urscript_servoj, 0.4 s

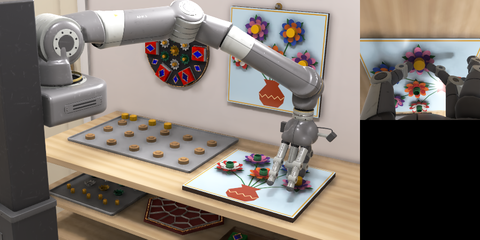R joints 8 84 -55 63 44 75 90, 625 -386 861, -3 0 -100, -99 -13 3, 35, tips 0 -31 176, 30 116 164, 0 28 178, -30 118 163. Torso joints 902. Base. Camera -680 -1134 1527, 69 65 -32, 69 -72 1
servoj([0.1353, 1.4726, -0.9661, 1.0927, 0.7695, 1.3086, 1.5640])
rq_move(196)
set_thumb([0.000, -0.031, 0.176])
set_index([0.030, 0.116, 0.164])
set_middle([0.000, 0.028, 0.178])
set_ring([-0.030, 0.118, 0.163])
set_torso([0.902])
set_base([0.000, 0.000, 0.0000])

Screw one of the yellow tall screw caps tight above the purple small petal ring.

servoj([0.1738, 1.3872, -0.8130, 1.1354, 0.6608, 1.1628, 0.8055])
rq_move(194)
set_index([0.030, 0.124, 0.157])
set_middle([0.000, 0.029, 0.178])
set_ring([-0.030, 0.124, 0.158])
set_base([0.000, 0.000, 0.0004])
